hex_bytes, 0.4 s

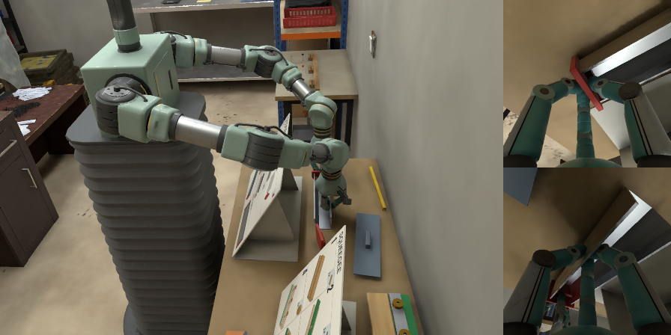R 190 875 1035, 3 98 20, -99 0 12, 0, tips 0 -9 146, 5 4 146, -5 4 146. L 189 868 1203, 0 99 -10, -10 -10 -99, 4, tips 0 9 146, 5 -9 144, -5 -9 143. Base. Camera 909, -4 56 82, 100 7 0

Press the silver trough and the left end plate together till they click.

806802804800800800FFF8007188A19008A691570F8A29018027F97FF800800800DDC800800800800800800800800800800800800
